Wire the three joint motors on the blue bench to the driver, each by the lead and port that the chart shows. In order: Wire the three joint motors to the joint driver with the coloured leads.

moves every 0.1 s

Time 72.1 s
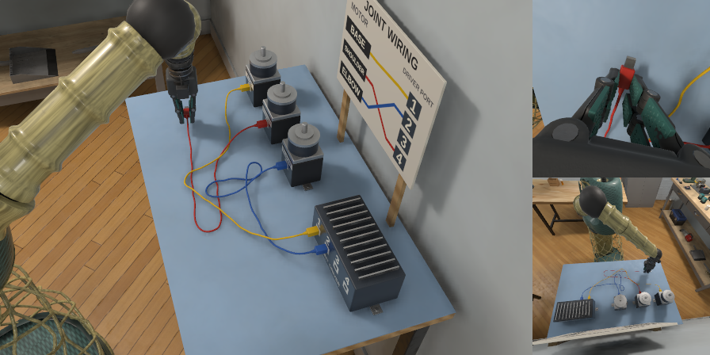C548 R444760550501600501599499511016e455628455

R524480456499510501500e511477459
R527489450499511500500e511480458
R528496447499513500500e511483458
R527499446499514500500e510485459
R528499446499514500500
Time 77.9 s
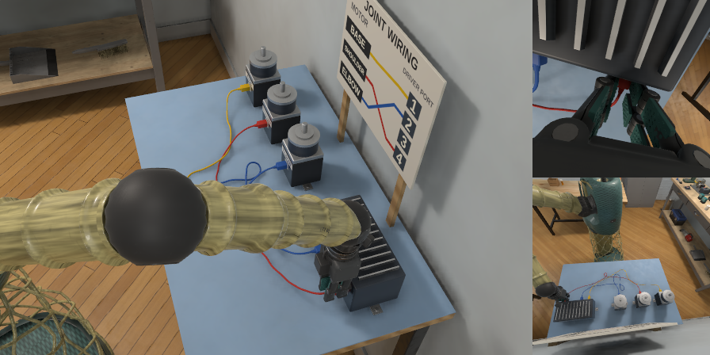C548 R537760408499600500530500405016e467625350

hold
hold
R503499501
R498499500
R498499500
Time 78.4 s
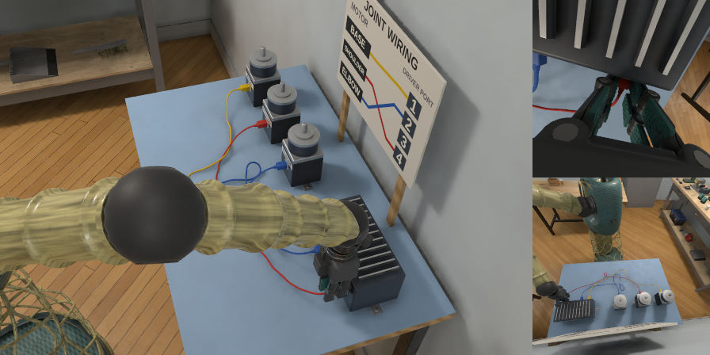C548 R537760408500600500530500405016e466624350

hold
R498499501
hold
R498499501500500501517
hold
hold
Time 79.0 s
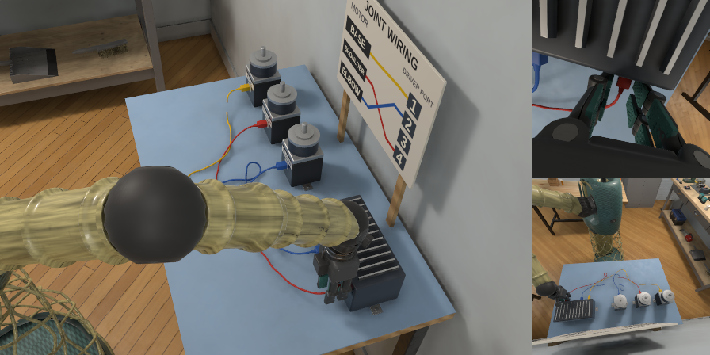C548 R536760408500600500530500405034e466624350

R499499500
R499497500
R496489499
R492479498
R485471496
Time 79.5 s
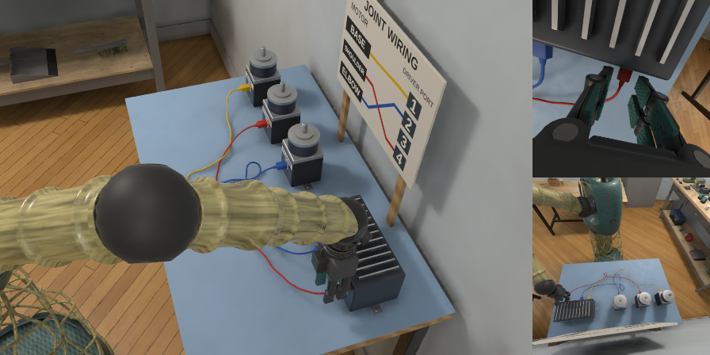C548 R535756407500600500530500405034e464621348

R479467494500500500540e478478484
R474465492500500500540e473476481
R471465491500500500540e470475482
R470468491499500500540e470477484
R472471492499500500540e470473495
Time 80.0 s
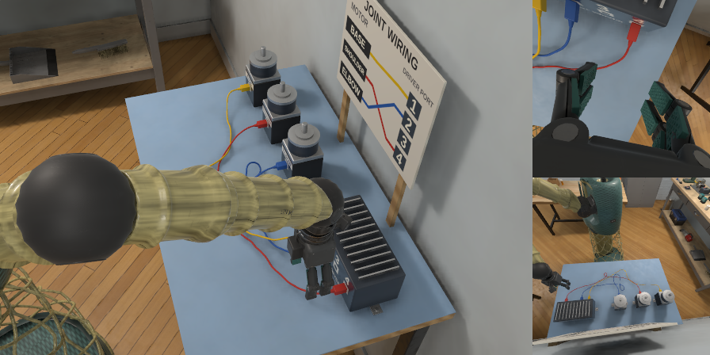C548 R521738403501600500530500405076e448608339

R476474493500500501536e471468509
R481478494e473466521
R489487497e483478519
R496496499e495493509
Re500499502
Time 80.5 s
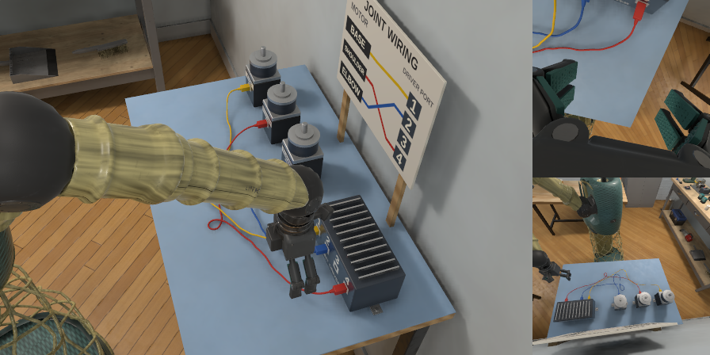C548 R512728401500600500530500405112e437595346

hold
hold
hold
R499499501
hold
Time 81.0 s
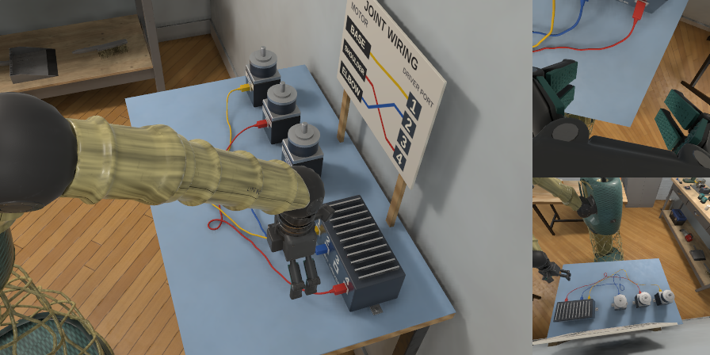C548 R512729400500600500530500405112e437595346

hold
hold
hold
hold
hold
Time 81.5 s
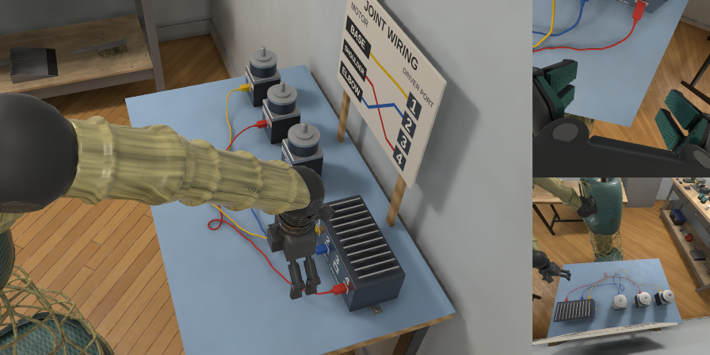C548 R512729400500600500530500405112e437595346

hold
hold
hold
hold
hold
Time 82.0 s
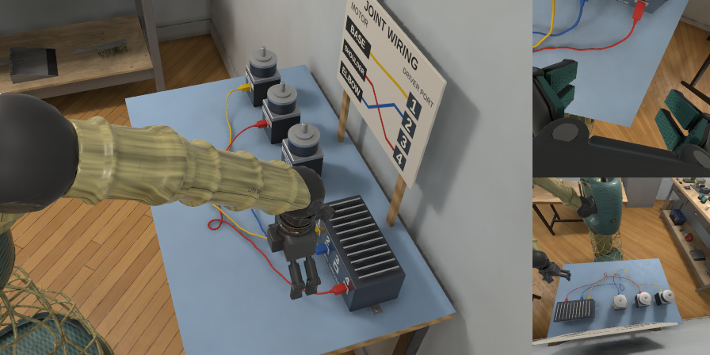C548 R512729400500600500530500405112e437595346

done
